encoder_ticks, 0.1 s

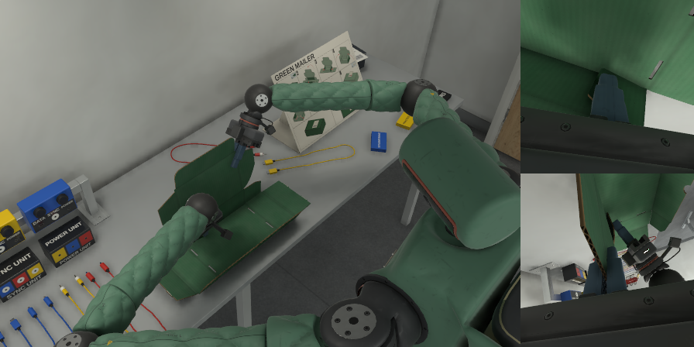R joints 72 45 -74 103 108 -67 -35, 758 -78 193, -11 65 -75, -99 2 16, 3. L joints 74 45 -91 117 59 -67 75, 716 90 46, 31 -21 -93, 6 98 -21, 0. Torso joints 675. Base. Camera -109 674 1296, 50 -50 -71, -71 -70 0
2871,2564,1207,3221,3279,1287,1648,3,2887,2557,1007,3375,2717,1290,2905,0,675,0,0,2048

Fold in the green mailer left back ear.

2866,2564,1205,3222,3275,1293,1647,0,2887,2559,1008,3374,2718,1291,2903,0,675,0,0,2048
